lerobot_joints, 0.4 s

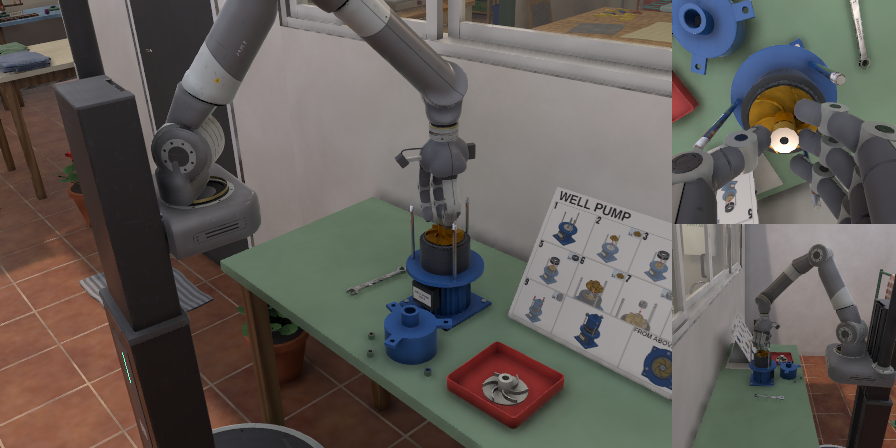R joints 39 28 14 110 -22 50 -99, 513 -232 234, 0 0 -100, 40 92 0, 23, tips 0 -24 175, 30 18 177, 0 23 178, -30 18 177. Torso joints 840. Camera -329 -1245 891, 44 78 -45, 85 -53 -8
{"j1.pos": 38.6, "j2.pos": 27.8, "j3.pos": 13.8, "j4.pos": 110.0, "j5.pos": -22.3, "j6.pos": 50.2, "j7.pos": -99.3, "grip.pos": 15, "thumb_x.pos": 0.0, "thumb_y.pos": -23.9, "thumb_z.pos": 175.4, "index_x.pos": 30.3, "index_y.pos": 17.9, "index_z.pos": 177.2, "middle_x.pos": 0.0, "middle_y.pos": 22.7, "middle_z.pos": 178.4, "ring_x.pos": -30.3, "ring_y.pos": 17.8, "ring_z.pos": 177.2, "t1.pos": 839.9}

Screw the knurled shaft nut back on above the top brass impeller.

{"j1.pos": 29.4, "j2.pos": 27.1, "j3.pos": 2.9, "j4.pos": 110.0, "j5.pos": -14.9, "j6.pos": 49.7, "j7.pos": -57.0, "grip.pos": 6, "thumb_x.pos": 0.0, "thumb_y.pos": -16.8, "thumb_z.pos": 173.3, "index_x.pos": 30.3, "index_y.pos": 16.9, "index_z.pos": 177.2, "middle_x.pos": 0.0, "middle_y.pos": 15.9, "middle_z.pos": 176.4, "ring_x.pos": -30.3, "ring_y.pos": 16.8, "ring_z.pos": 177.2, "t1.pos": 840.0}
